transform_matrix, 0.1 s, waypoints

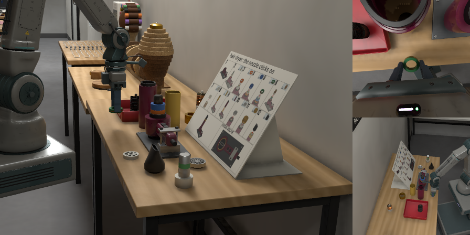R 390 23 77, -1 -1 -100, -36 -93 1, 44. Base. Camera -388 -1275 471, 60 75 -27, 79 -62 3
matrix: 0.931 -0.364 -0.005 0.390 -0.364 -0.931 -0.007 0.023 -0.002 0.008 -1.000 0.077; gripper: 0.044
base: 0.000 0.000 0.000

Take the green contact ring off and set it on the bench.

matrix: 0.932 -0.363 -0.006 0.384 -0.363 -0.932 -0.003 0.038 -0.004 0.005 -1.000 0.040; gripper: 0.038
